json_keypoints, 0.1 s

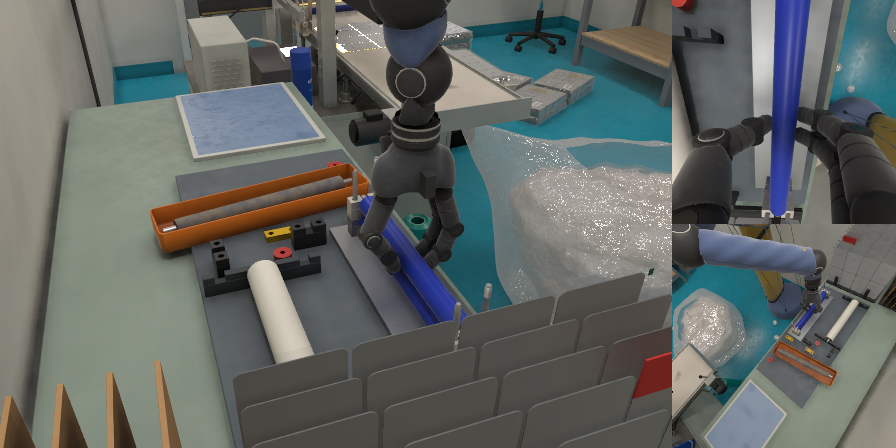R 605 -498 947, 0 0 -100, -99 17 0, 25, tips 0 -24 176, 15 23 178, -15 23 178. Base. Camera 1008 55 1442, -39 -74 -54, -88 47 -2
{"arm": {"points": [605.1, -498.7, 1067.0, 627.0, -502.0, 947.0, 582.9, -494.6, 947.1], "thumb": [0.0, -24.1, 176.0], "index": [15.2, 23.1, 177.5], "middle": [-15.2, 23.0, 177.6]}, "base": [0.0, 0.0, 0.000]}

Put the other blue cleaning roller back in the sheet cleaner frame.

{"arm": {"points": [605.1, -499.4, 1066.5, 619.7, -501.4, 946.4, 590.3, -496.5, 946.5], "thumb": [0.0, -6.1, 170.0], "index": [15.2, 9.1, 173.5], "middle": [-15.2, 9.1, 173.6]}, "base": [-0.1, 0.0, 0.000]}
